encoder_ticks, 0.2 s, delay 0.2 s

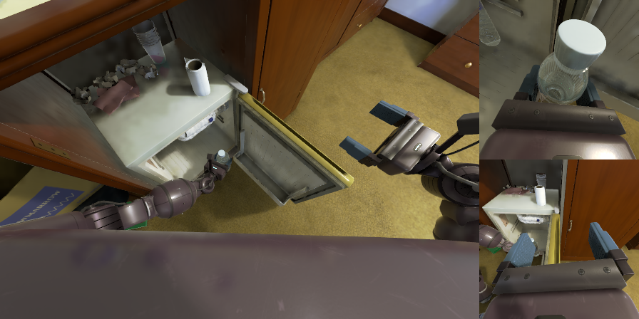R joints 10 40 18 139 -83 29 -67, 548 -261 776, 71 70 -9, 70 -68 22, 94. L joints 53 29 -53 67 -93 -30 130, 634 87 343, 85 -39 -36, -42 -91 0, 60. Torso joints 25. Camera 351 1 1070, 36 1 -93, 3 -100 0
2162,2501,2256,3635,1102,2374,1287,94,2651,2380,1446,2806,988,1704,3532,60,25

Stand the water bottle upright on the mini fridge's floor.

2162,2501,2255,3634,1102,2374,1287,94,2670,2320,1523,2728,1053,1656,3489,49,26
